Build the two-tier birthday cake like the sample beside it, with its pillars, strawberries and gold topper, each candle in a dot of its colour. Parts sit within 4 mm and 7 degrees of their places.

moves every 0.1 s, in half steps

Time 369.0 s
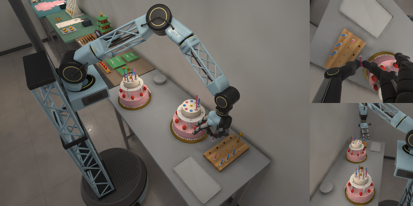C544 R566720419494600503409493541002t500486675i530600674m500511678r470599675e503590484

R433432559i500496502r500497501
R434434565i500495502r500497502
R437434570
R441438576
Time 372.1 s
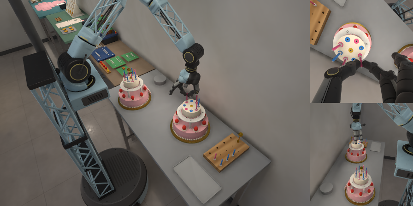C544 R537699478493600505409492541002t500486675i530594676m500511678r470595677e467556524

R500510500
R502508501
R500508500
R500508500
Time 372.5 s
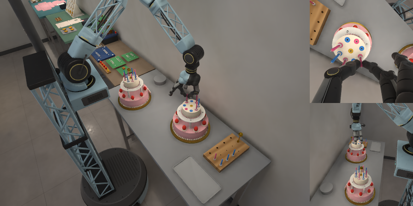C544 R537701478493600505409492541002t500486675i530594676m500511678r470595677e468557524

R498508499
hold
hold
R500500500
hold
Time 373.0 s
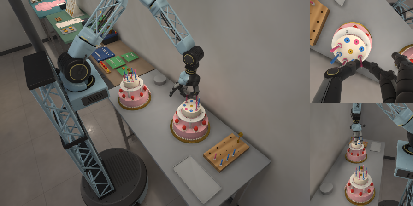C544 R537702478493600505409492541002t500486675i530594676m500511678r470595677e469557524

hold
Rt500504499m500494498
Rt500499500m500499500
Rm500501500
hold
Rt500499500m500501500
hold
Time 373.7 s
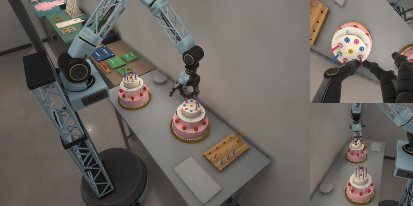C544 R537702478493600505409492541006t500484676i530594676m500513678r470595677e469557524

Rt500495500i500502499m500505500r500502499
Rt500493500i500515492m500507500r500515491
Rt500495500i500517491r500517490
Ri500516490r500518489
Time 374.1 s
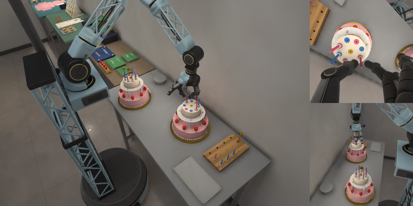C544 R537702478493600505409492541018t500479676i530608669m500519678r470609669e469557524

Ri500515490r500516488
Ri500512491r500512491
Ri500509493r500508493
Ri500505496
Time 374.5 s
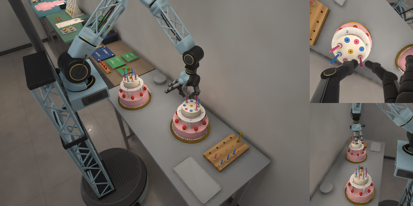C544 R537702478493600505409492541019t500478676i530621660m500520678r470624658e469557524

R500490500i500503497
R500476500r500505496
R505458494r500505496
R511444483
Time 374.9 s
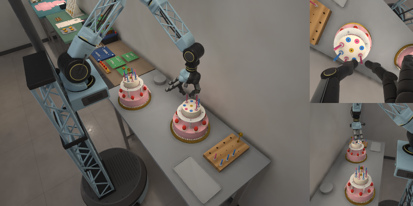C544 R537696477493600505409492541019t500478676i530620661m500520678r470623658e467555523

R525450461i500503497
R543472432i500503497
R559496409i500503497
R565512401499500502500i500503497e568540442
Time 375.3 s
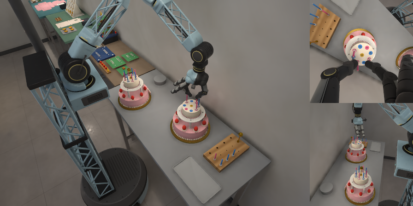C544 R546691463493600505409491541019t500478676i530617663m500520678r470625657e472556517

R564520402i500503497
R561526406
R561532406i500505496
R561536406i500506495
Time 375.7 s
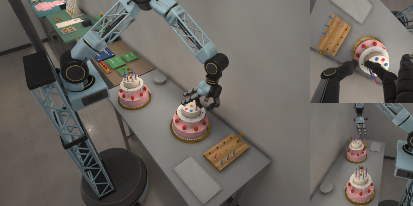C544 R559696444492600505409491540019t500478676i530617664m500520678r470625657e486567505

R560538407i500505496
R559542409i500505496
R559546412i500505496
R559550412i500505496
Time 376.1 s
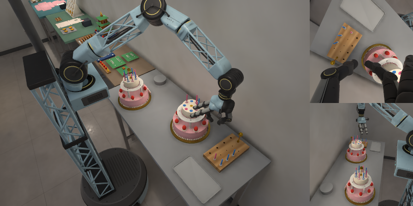C544 R571705426492600505409491540019t500478676i530622659m500520678r470625657e498580491

R556552412
R555558413498500499500
R553564419i500502498
R551572425
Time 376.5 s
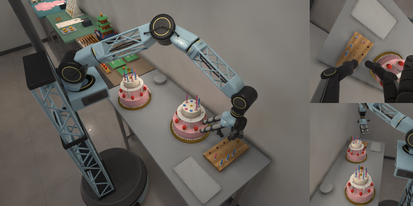C544 R582717409491599504409490540019t500478676i530623659m500520678r470625657e506598476

R541574438498500496500e523578429
R530572455
R517556475
R506540492
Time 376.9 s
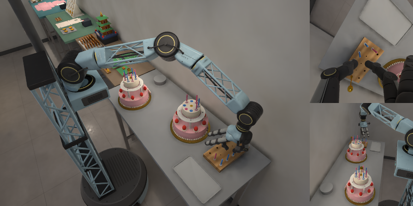C544 R587730400492600504409491540019t500478676i530623659m500520678r470625657e510613464

R502520501
R500508503
hold
R500500500
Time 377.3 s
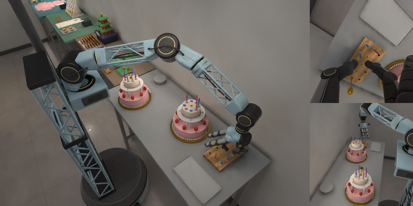C544 R587732400493600503409492540019t500478676i530623659m500520678r470625657e510614464

hold
hold
hold
R499512502
R499526502
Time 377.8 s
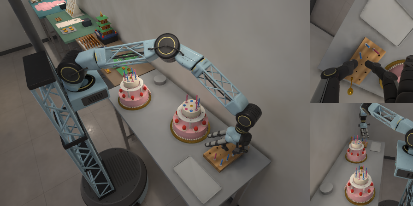C544 R587733400493600503409492540019t500478676i530623659m500520678r470625657e510614464

R499544502
R500550500
R501546498
R500536500
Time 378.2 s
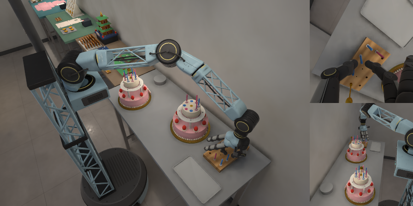C544 R587742400492600503409492540019t500478676i530623659m500520678r470625657e511621462

R500524500
R500516500
hold
hold
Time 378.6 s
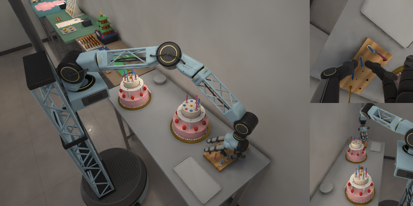C544 R587746400492600503409492540019t500478676i530623659m500520678r470625657e511624462

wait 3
Rt500504500i500502498m500496500
Rt500505500m500495500
Rt500505500m500495500
Rt500505500m500494500
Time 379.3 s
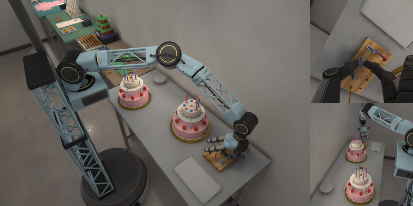C544 R587746400493600503409492540011t500482676i530622659m500516678r470625657e511624462

Rt500505500m500495500
Rt500505500m500494500
Rt500501500m500498499
Rt500503498i500501499m500493497r500499501
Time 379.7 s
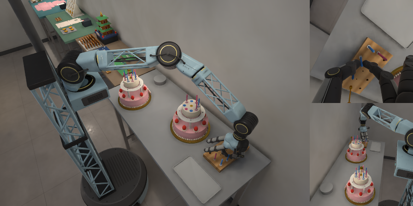C544 R587745400493600503409492540004t500486676i530622659m500513679r470625657e511624462

Rt500506497i500498502m500488495r500495504
Rt500508496i500493505m500486494r500492507
R500492500i500491507m500487494r500493506
R500476500t500509496i500492506m500487494r500492506
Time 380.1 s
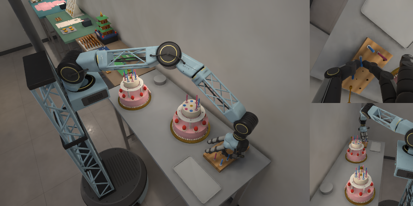C544 R587745400493600503409492540002t500486675i530613667m500511678r470618663e511623462

R494454508t500508497i500496502r500491506
R484436520i500499501r500493505
R470426538r500492505
R457422555i500502498r500492505e483406560
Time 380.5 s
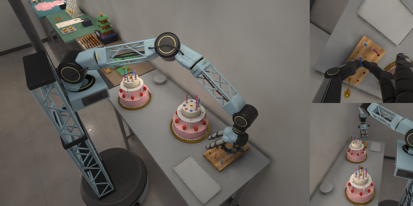C544 R584734404493600503409492540002t500486675i530606672m500511678r470609669e510612468

R448424566
R446426572r500495503
R444430575
R442432577
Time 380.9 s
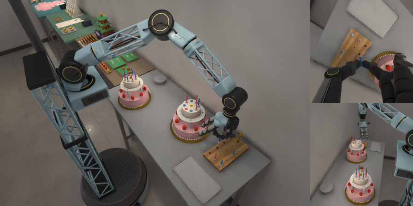C544 R574719417494600503409493540002t500486675i530602674m500511678r470601674e504593483

R440434577
R440436577
R440440580
R440442580e443426560
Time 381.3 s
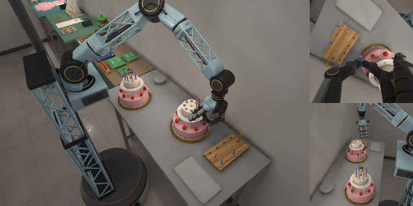C544 R562707433494600503409493540002t500486675i530602674m500511678r470601674e494576497

R437444580e438428556
R437444580
R435450584
R436452585
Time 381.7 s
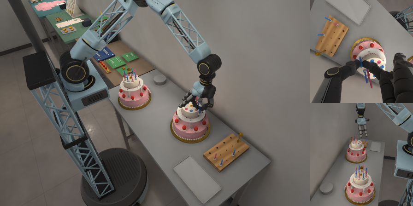C544 R549696449494600503409493541002t500486675i530602674m500511678r470601674e480562508

R435460586
R434470588
R440490580
R453516560
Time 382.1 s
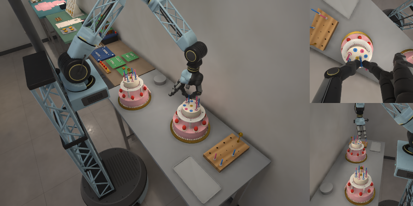C544 R536690466494600503409493541002t500486675i530602674m500511678r470601674e466552519

R472530536
R489530514
R499520504
hold
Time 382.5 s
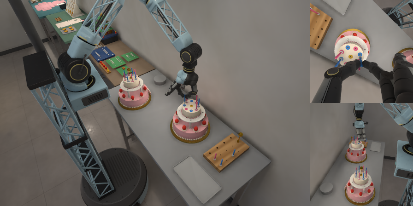C544 R532695471493600503409492541002t500486675i530602674m500511678r470601674e465553521

R500502500
hold
hold
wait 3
R500502500
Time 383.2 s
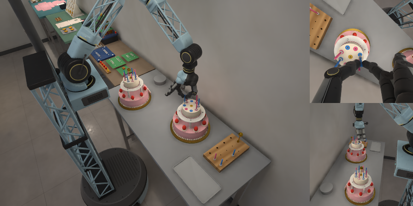C544 R532695471493600503409492541002t500486675i530602674m500511678r470601674e466553521

R500506500
R500510500
R500512500
R500512500
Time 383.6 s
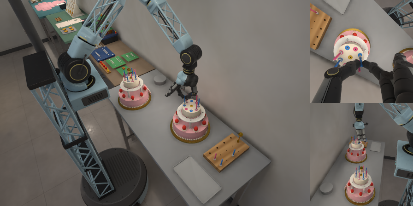C544 R533697471493600503409492541002t500486675i530602674m500511678r470601674e467554521

R500512500
R500512500
R500512500
R499512502
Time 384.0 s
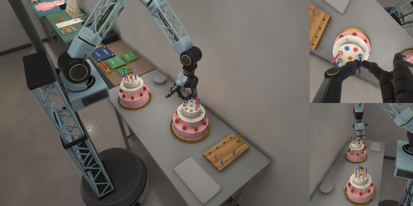C544 R533700471493600503409492541002t500486675i530602674m500511678r470601674e468555522

R500512500
R498508499
R498504499
hold
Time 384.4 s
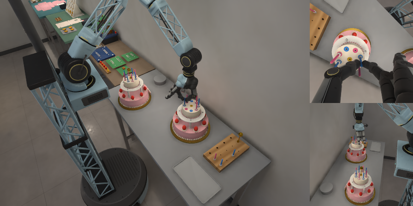C544 R533701471493600503409492541002t500486675i530602674m500511678r470601674e469556522

hold
hold
hold
Rt500504499i500503498m500493498
Rt500501500i500501500m500499500
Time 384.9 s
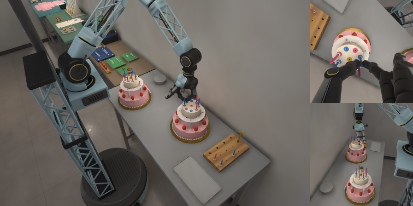C544 R532701471493600503409492541003t500486676i530601675m500511678r470601674e469556522

Rt500499500m500501500
Ri500501499
Rt500499499m500500499
Rt500498499m500501499r500502499
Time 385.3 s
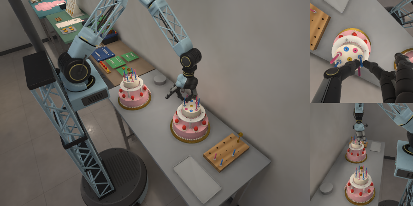C544 R532701471493600503409492541006t500484675i530601674m500513678r470601674e469556522

Rt500494500i500506497m500506500r500506497
Rt500492500i500514491m500508500r500513492
Rt500495500i500517488m500506500r500511492
Rt500498500i500514490r500508494
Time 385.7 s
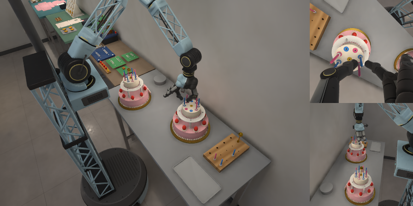C544 R532701471493600503409492541019t500478675i530616665m500520678r470611668e469556522

Ri500510492r500512490
Ri500506495r500514489
R500492500i500504496
R500478500i500502498r500505496
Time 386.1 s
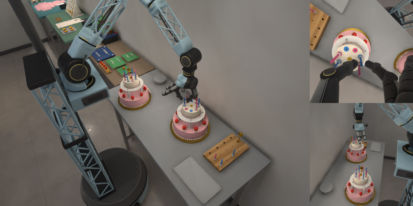C544 R532700471493600503409492541019t500478675i530622659m500520678r470623658e468556522

R503462492r500502498
R505454481i500505496r500501499
R512468456r500502498
R522492426i500502498
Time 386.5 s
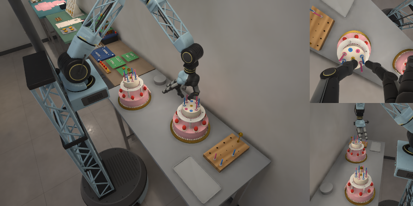C544 R534693465493600503409492541019t500478675i530625657m500520678r470622659e466552520

R531518405e557526443
R539532398
R540538400
R541540405500500500500
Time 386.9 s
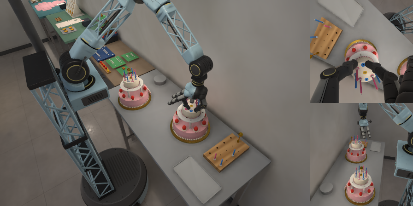C544 R542699445492600504409491540019t500478675i530624657m500520678r470622659e479559508

R544542408
R547546407
R550548410
R551550415
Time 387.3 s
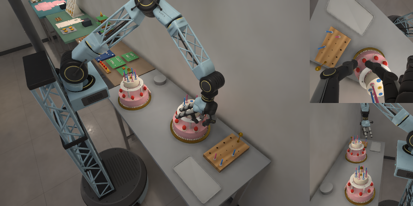C544 R551709427491600504409491540019t500478675i530624657m500520678r470622659e492572496

R554552418
R556556419
R558558423
R559562427
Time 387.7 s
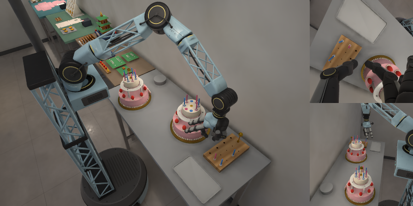C544 R561719413491600504409490540019t500478675i530624657m500520678r470622659e502587483

R552560439e531570435
R541556454
R525544471
R511532489
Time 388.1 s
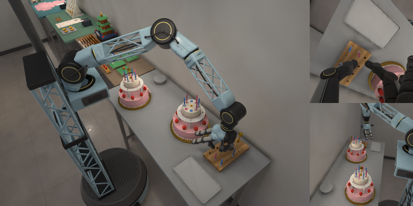C544 R570731402491600504409491540019t500478675i530624657m500520678r470622659e507601471

R504518498
hold
hold
hold
hold
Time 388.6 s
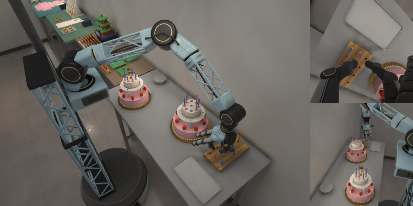C544 R570732402492600503409491540019t500478675i530624657m500520678r470622659e508602471

hold
R500512500
R499526502
R499544502r500503497
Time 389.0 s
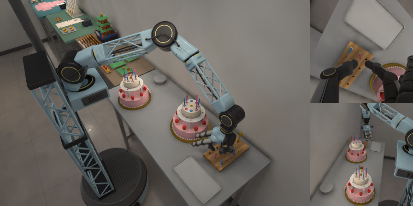C544 R570736402492600503409491540019t500478675i530624657m500520678r470622659e508604471

R500550500
R500548500
R500536500
R499524502
